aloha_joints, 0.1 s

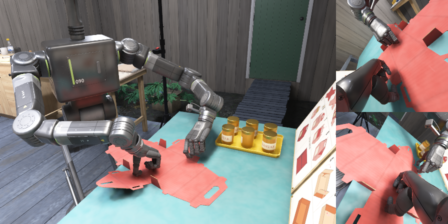R joints 66 10 -68 66 84 -75 -58, 494 35 -1, 4 -10 -99, -25 96 -11, 18, tips 17 24 106, 17 70 107, 6 44 75, -10 40 66, -21 39 60. L joints 51 48 -51 82 95 -58 -64, 534 233 8, 19 -6 -98, -23 97 -11, 18, tips 17 -24 106, 17 -70 107, 6 -43 74, -10 -40 66, -21 -39 60. Torso joints 268. Base. Camera 1172 -270 554, -78 48 -40, 54 84 -5
[0.882, 0.843, -0.890, 1.435, 1.658, -1.019, -1.123, 0.19, 0.017, -0.024, 0.106, 0.017, -0.070, 0.107, 0.006, -0.043, 0.074, -0.010, -0.040, 0.066, -0.021, -0.039, 0.060, 1.150, 0.173, -1.190, 1.144, 1.466, -1.306, -1.010, 0.19, 0.017, 0.024, 0.106, 0.017, 0.070, 0.107, 0.006, 0.044, 0.075, -0.010, 0.040, 0.066, -0.021, 0.039, 0.060, 0.268, 0.000, 0.000, 0.000]

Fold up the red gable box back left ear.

[0.883, 0.841, -0.891, 1.431, 1.657, -1.019, -1.124, 0.19, 0.017, -0.024, 0.106, 0.017, -0.071, 0.108, 0.007, -0.043, 0.074, -0.010, -0.040, 0.065, -0.022, -0.039, 0.060, 1.144, 0.163, -1.207, 1.130, 1.447, -1.300, -1.005, 0.27, 0.017, 0.024, 0.107, 0.014, 0.086, 0.113, 0.006, 0.044, 0.075, -0.010, 0.040, 0.065, -0.021, 0.039, 0.060, 0.267, 0.000, 0.000, 0.000]
